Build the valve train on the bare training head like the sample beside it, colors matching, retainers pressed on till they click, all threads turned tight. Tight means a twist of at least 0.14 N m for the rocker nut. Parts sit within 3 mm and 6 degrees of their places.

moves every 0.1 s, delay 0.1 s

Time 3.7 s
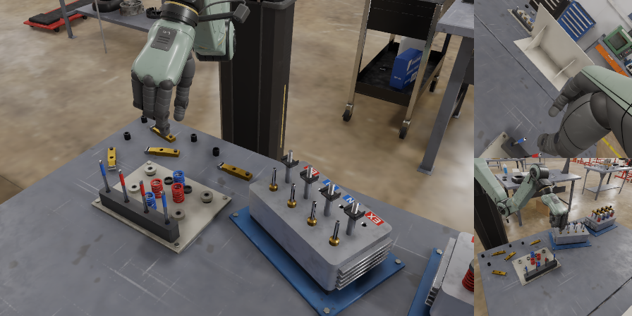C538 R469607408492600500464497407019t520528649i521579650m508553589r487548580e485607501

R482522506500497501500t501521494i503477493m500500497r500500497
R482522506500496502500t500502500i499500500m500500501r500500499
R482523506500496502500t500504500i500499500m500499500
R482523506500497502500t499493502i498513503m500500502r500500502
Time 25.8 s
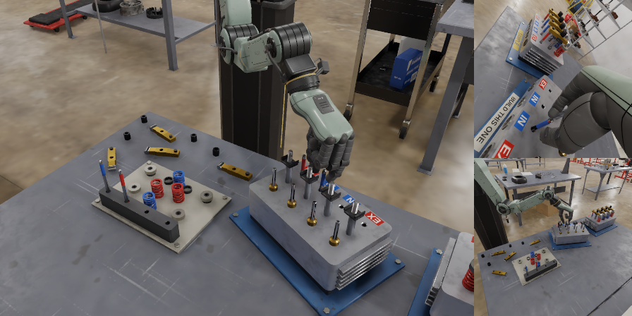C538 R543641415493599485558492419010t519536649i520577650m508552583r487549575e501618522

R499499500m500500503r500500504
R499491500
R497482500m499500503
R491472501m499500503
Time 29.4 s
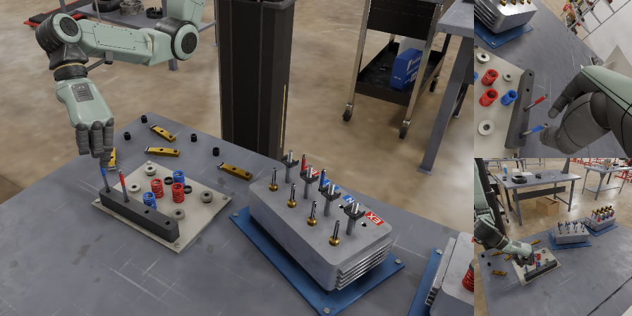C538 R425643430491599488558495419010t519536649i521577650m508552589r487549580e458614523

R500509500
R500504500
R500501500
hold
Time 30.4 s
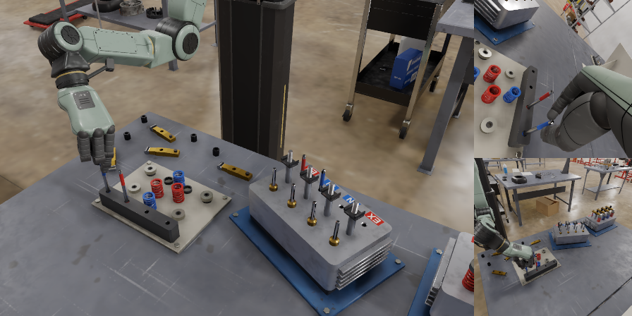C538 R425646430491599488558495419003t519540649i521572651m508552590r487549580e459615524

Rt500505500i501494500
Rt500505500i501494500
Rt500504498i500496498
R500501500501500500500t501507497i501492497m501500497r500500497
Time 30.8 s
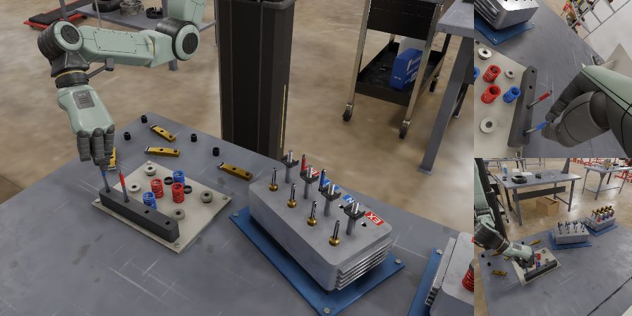C538 R425646430491599487558495419000t519544650i522568651m507552590r487549580e459615523

Rt501511496i501489495m501500496r500500496
Ri502490496
Ri502489497m500500496r500500497
R500498501i502490497m500500496r500500497
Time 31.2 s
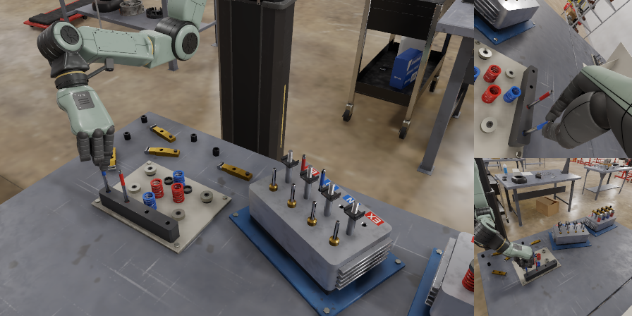C538 R425646430491599488558496419000t519545649i522566650m508552586r487549576e458615523

R500492501m500500496r500500497
R500485500m500500496r500501497
R500480500t502511497m500500496r500501497
R501477500
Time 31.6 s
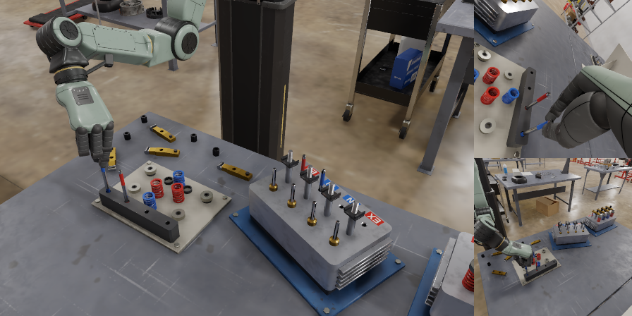C538 R425643430491599488558495419000t519545649i522567651m508552581r487549573e458614523

R500474500m500500497r500501497
R501470499
R504463499i501489496m500501498r500501498
R508456498
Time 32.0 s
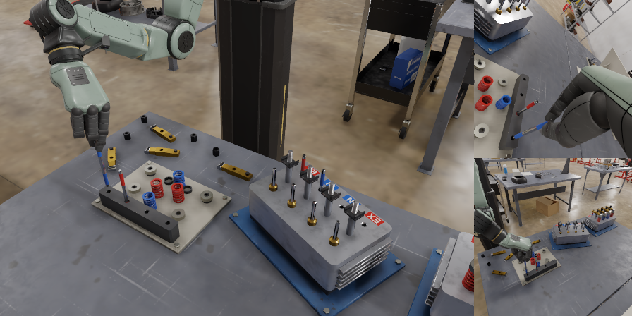C538 R425631430491599488558495419000t519545649i522567651m508552577r487550569e456612520

R516455496t502510497m500502499r500501499
R525457495
R534464493
R540471491
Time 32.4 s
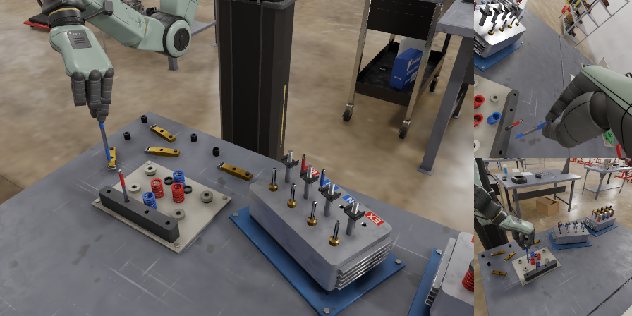C538 R432612429491599488558495419000t520545649i522567650m508554576r487551568e454608513

R545479491
R547484490
R549490490
R549493490
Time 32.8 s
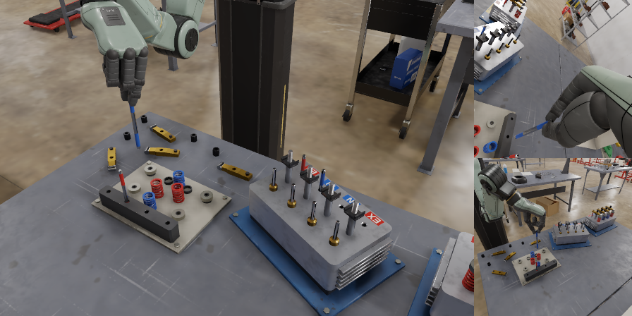C538 R451602424491599488558496419000t520545649i522567650m508555576r487551568e461607507

R550496490
R550497489
R550498489
R549497490
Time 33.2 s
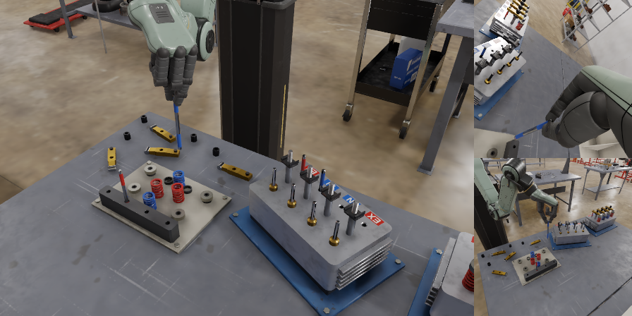C538 R473600419491599489558496419000t520545649i522567650m508555576r487551568e472607503

R550497490
R550497490
R550497490
R550497490
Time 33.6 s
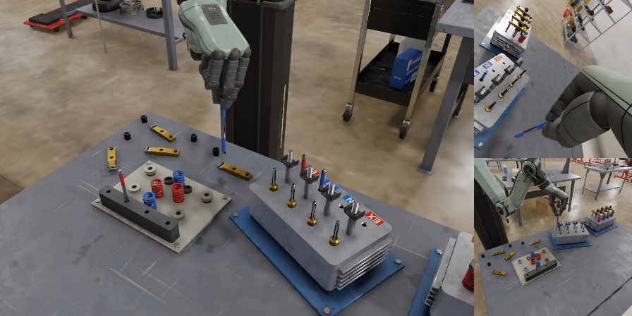C538 R496599415491599489558496419000t520545649i522567650m508555576r487551568e484606500

R550498490
R549497490499500499500
R549497490
R549498490
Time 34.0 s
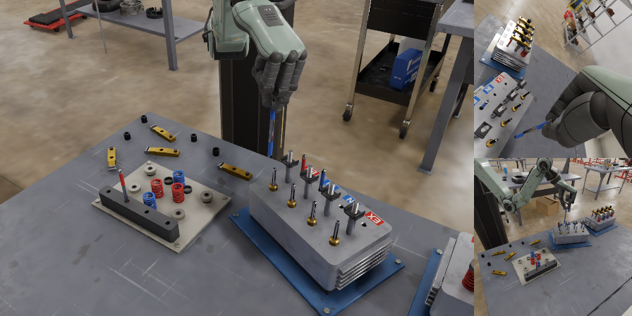C538 R518597410491599489558496419000t520545649i522567650m508555576r487551568e495604497

R549500490
R548505490
R543517491
R535528493
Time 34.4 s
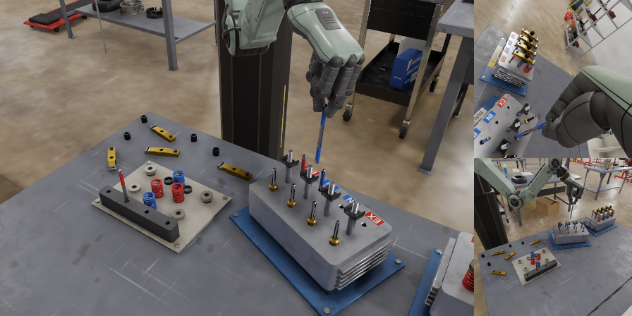C538 R540598405491599489558496419000t520545649i522567650m508555576r487551568e507600494

R523537496
R513541497
R505534499
R500524500
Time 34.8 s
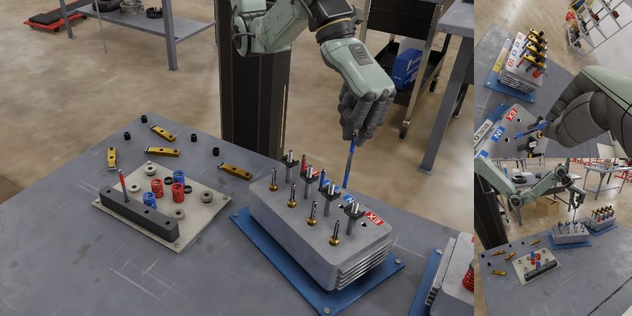C538 R552613402491599489558496419000t520545649i522567650m508555576r487551568e511603499

R498512500
R498504500
R499500500
hold
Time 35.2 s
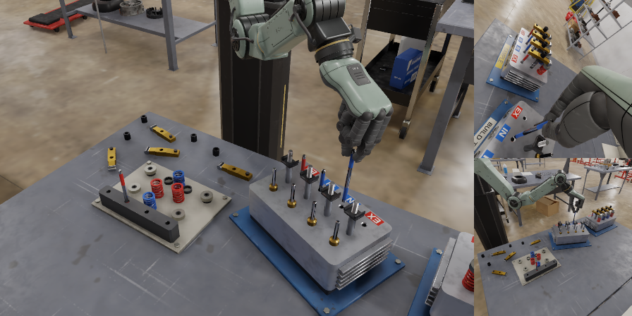C538 R552619402492599488558495419000t520545649i522567650m508555576r487551568e510605502

R500500500
R499503500
R498507501
R498510500
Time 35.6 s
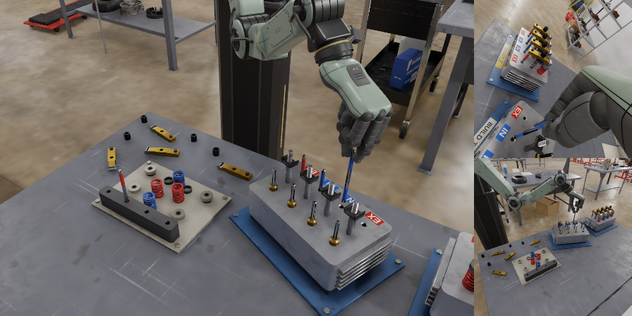C538 R552620402492599488558495419000t520545649i522567650m508555576r487551568e510605502

R499511500501500500500
R500515500
R500520500
R500525501
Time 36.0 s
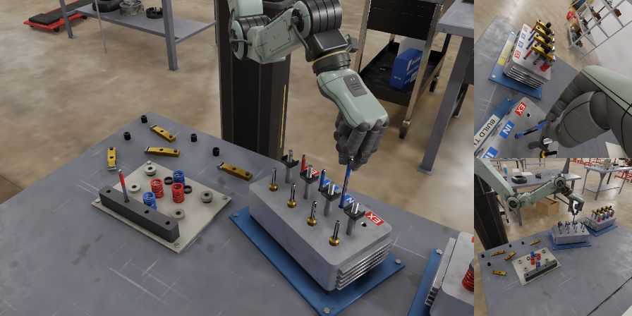C538 R551625402492599489558496419000t520545649i522567650m508555576r487551568e509607504

R500525500
R499524500
R499520500
R500515501
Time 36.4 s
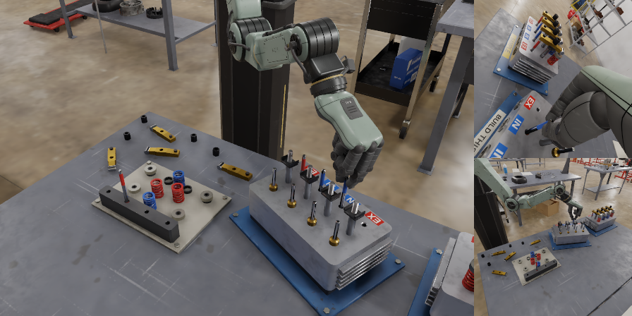C538 R551636402492599489558496419000t520545649i522567650m508555576r487551568e508609507

R500510501
R500505500
R500501500
hold
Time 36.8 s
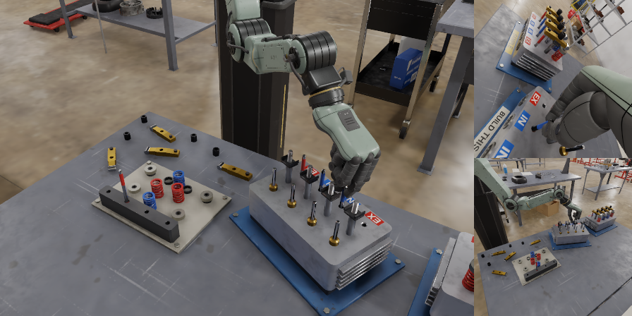C538 R551641402492599489558496419000t520545649i522566650m508555576r487551568e507610508

hold
Rt501508497i501492497
Rt500503499i500497499
Rt500499500i500501500
hold
Rt500499500i500501500
hold
Rt501497500i500503500
Rt501493500i499507500m500498503r500499503
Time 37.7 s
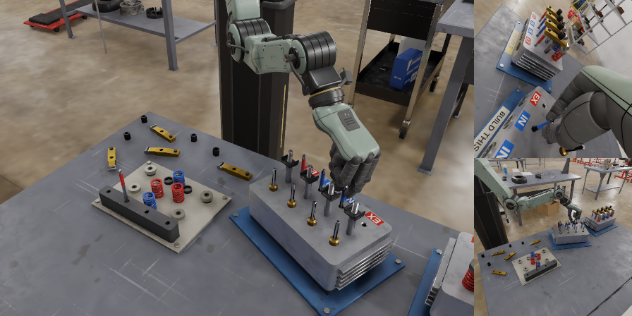C538 R551641402492599489558496419000t519543649i522569651m508555576r487551568e507610508

Rt501492500i499509500m500499504r500498507
Rt500495500i499506500m500499509r500497508
Rm500500506r500498508
hold
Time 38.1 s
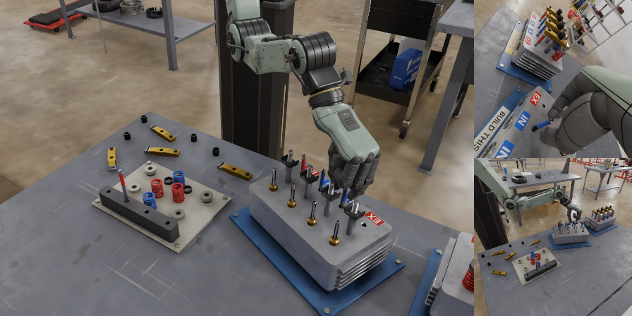C538 R551641402492599489558496419010t520536649i521576651m508553581r487549574e507610508

R500498500m499500503r500500503
R499492500
R498483500m500500503r500500501
R492472501m500500503
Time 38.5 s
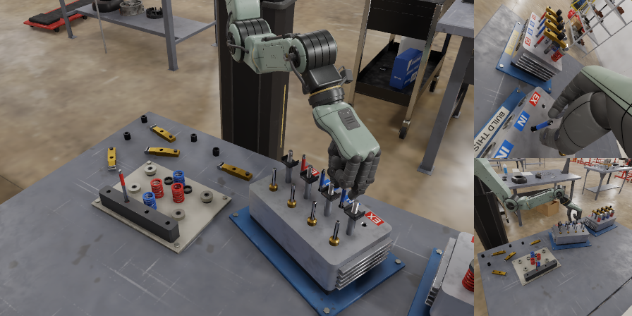C538 R551640402492599489558496419010t520535649i521577651m508553586r487548579e507610508

R484465503
R472468505m500500502
R461475506
R454485507
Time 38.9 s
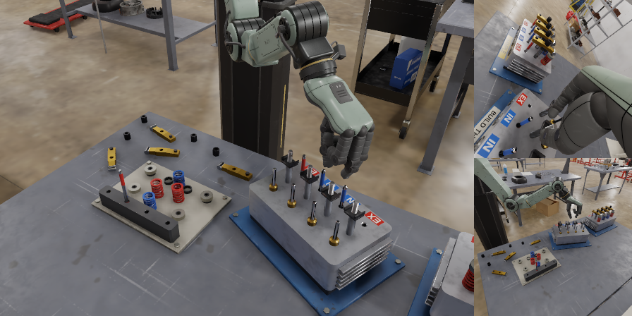C538 R544626404492599488558495419010t520535649i521577651m508553589r487548579e505609506

R451494508
R450501508
R450505508
R450507508
